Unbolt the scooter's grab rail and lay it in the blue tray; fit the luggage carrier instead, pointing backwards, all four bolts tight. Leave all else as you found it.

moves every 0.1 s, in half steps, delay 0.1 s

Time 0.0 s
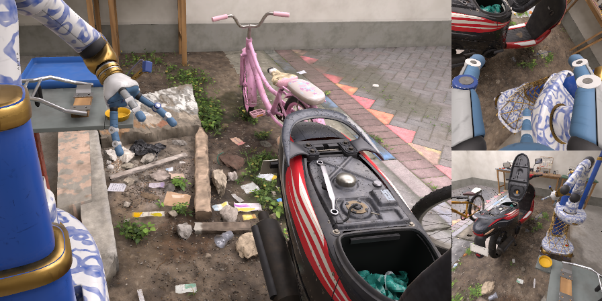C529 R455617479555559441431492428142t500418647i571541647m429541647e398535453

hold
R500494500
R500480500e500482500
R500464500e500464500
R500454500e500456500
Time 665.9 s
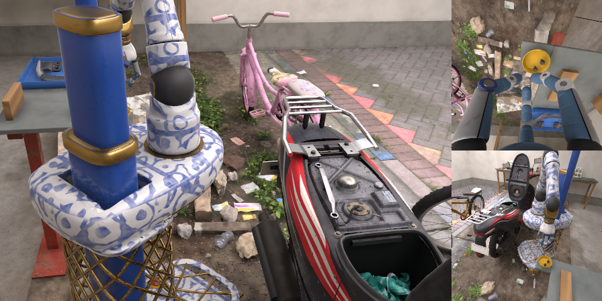C529 R413643617497599510400496509020t500482647i516508646m485509646e448533558

R458572515486442493500
R469564513493446495500
R477556510499450498500
R484540506501470502500
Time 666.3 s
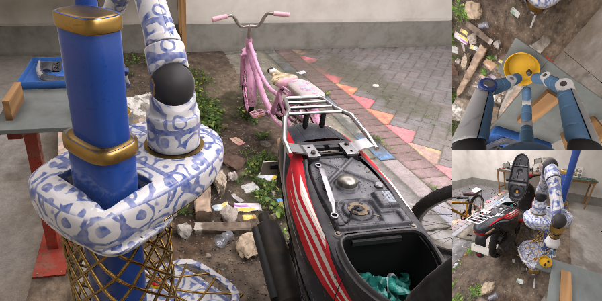C529 R404657620501600500406501466020t500482647i516508646m485509646e443545571

R491524505501490502500
R494510502
hold
hold
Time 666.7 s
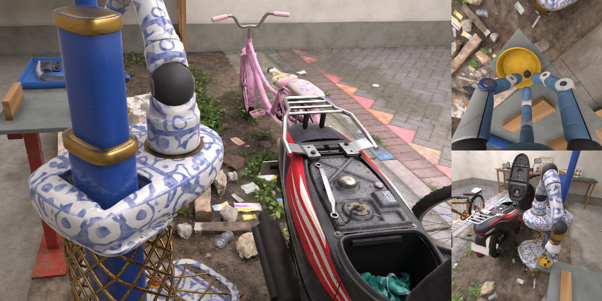C529 R402662621500600500409500458020t500482647i516508646m485509646e442548573

hold
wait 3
R500506500
R498514501
R497522500
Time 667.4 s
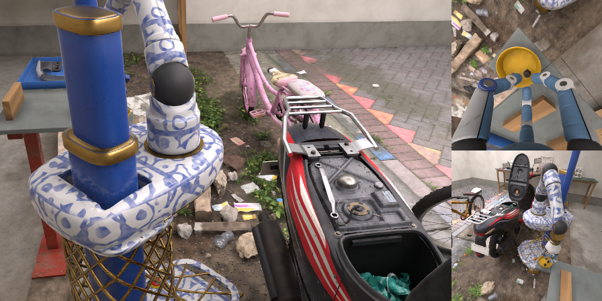C529 R402663621500600500409500458020t500482647i516508646m485509646e441548573

R497526500e487512506
R499524498e488512505
R500518500e494510505
R500512500e498506504
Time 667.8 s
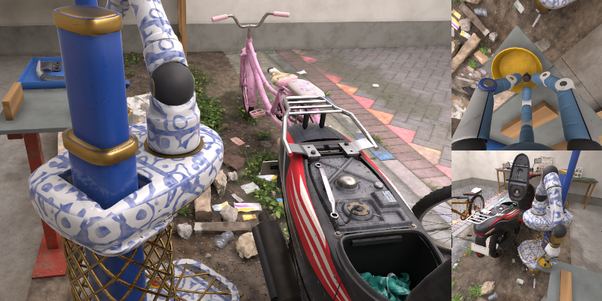C529 R402668621500600500409500458020t500482647i516508646m485509646e439551575

R500508500e497504503
hold
hold
Rm499501501
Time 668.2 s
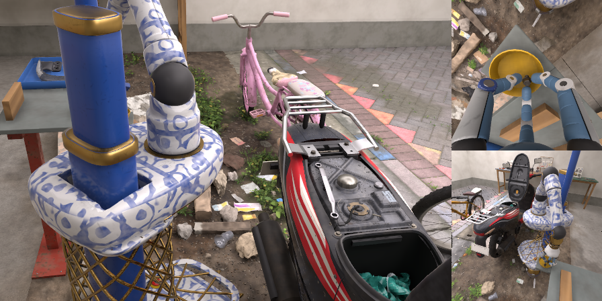C529 R402670621500600500409500458019t500482647i516508646m485508646e439551575

hold
Rt500503500i498500501m501500501
Rt500505500i496498500m504498500
Rt500505500i496498500m505497500
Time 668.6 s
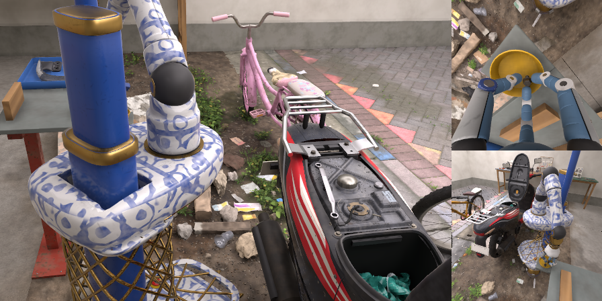C529 R402670621500600500409500458018t500484647i515509647m486508647e439551575

Rt500504500i495497500
Rt500503498i495497498m505497497
Rt500505497i493496496m507496496
hold
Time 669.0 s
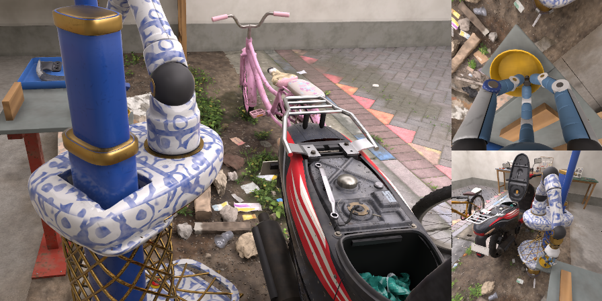C529 R402669621500600500409500458011t500487646i512507647m489506647e439551575

hold
R502488499500502500500i495497497
R504472499501506502500
R510452496505508503500i495497497m506497497
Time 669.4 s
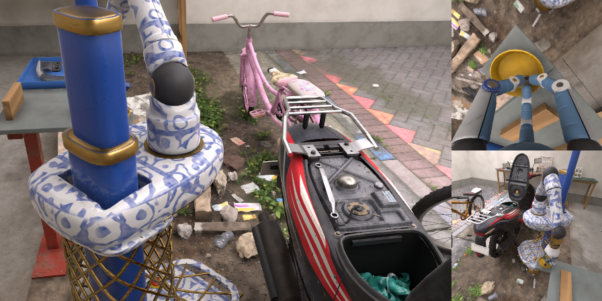C529 R402668621500600500409500459009t500488646i511506646m490506646e440550574

R518432493510508505500t500505497i494496496m507497496
R528412489518508508500t500506497i492495496m508496495
R538404489522508510500
R555410490525508510500t500507497i490494495m509495495
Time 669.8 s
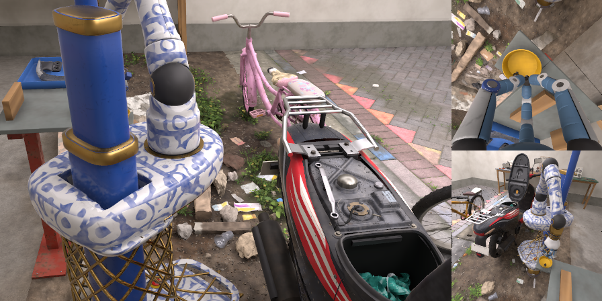C529 R407652619495599511406499465009t500488646i511506646m490506646e448535561

R567426492525508507500t500508496i489494494m510494494
R585446498524508506500
R599464501524510503500
R609480509524510500500
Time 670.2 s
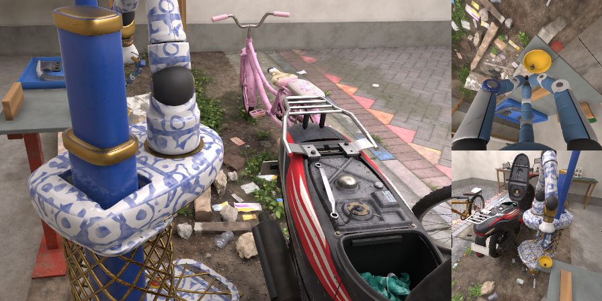C529 R423637618490595530404500471008t500488645i511506646m490505646e459524544

R612488514523510496500
R616492518522512494500
R616494518519512494500t500508496i489493493m511494494
R617492515512512492500
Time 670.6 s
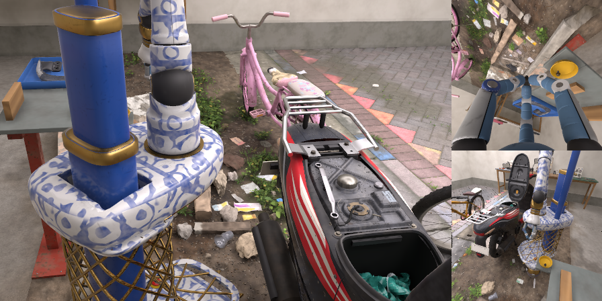C529 R447635622495588546402505479008t500488645i511506646m490505646e464521537

R618492511505514490500
R617494504501514489500
R616494497498512489500
R617494489499512490500
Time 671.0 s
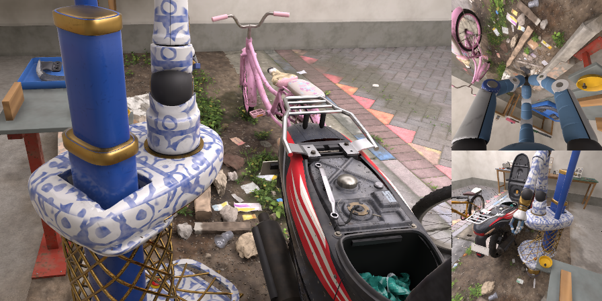C529 R473633623505587550401513489008t500488645i511506645m490505646e470521536

R619496484499514490500
R617498476496514490500
R617498470496514490500
R613498463498514491500
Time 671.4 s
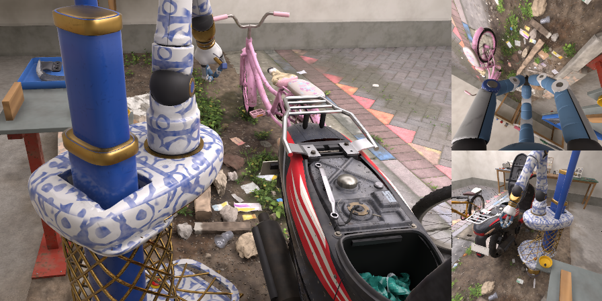C529 R498633619516587547402519498008t500488645i511506645m490505646e475521534

R609498458496512493500
R608500451495512491500
R605502444495512491500
R599502438495514491500
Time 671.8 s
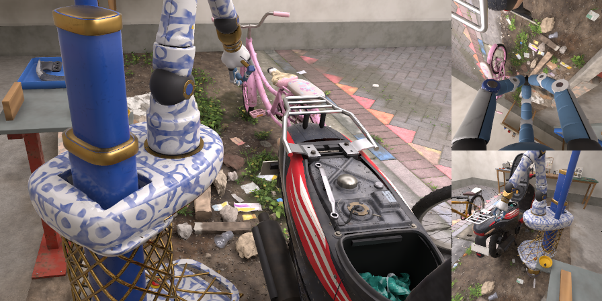C529 R525633608526587542404526507008t500488645i511506645m490505646e480521532

R597502432495514491500
R592504429493512492500
R589504423493512495500
R587506417487512501500e523504490
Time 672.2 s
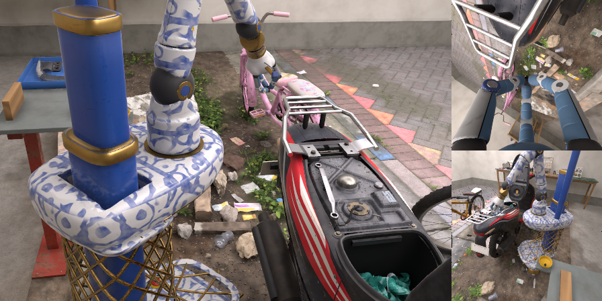C529 R543634594534587536406531514008t500488645i511506645m490505646e486521529

R583506415483512504500
R582506418481512509500
R584508417481512514500
R588508424480512517500
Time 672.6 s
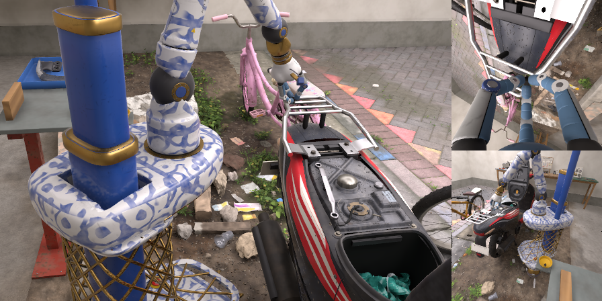C529 R561636576531592523406528518008t500488645i511506645m490505646e494523528

R594506434482510519500
R596508449484508519500
R597512459486510520500
R590524467487510525500
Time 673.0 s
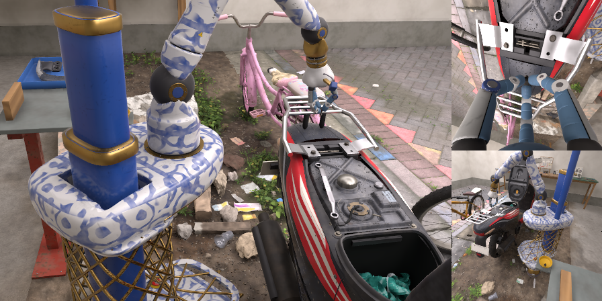C529 R581638562518598509404516523008t500488645i511506645m490505646e512532530

R578534477488508523500i490492493m510494494
R565546481492508518500e578572523
R551554485495508512500
R538552489497508505500
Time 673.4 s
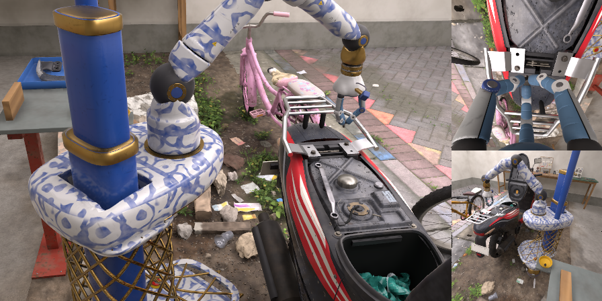C529 R596646556502600501404501528008t500488645i511505645m490505646e529547534

R531544489498508501500
R522530494
R513518497
R506508498
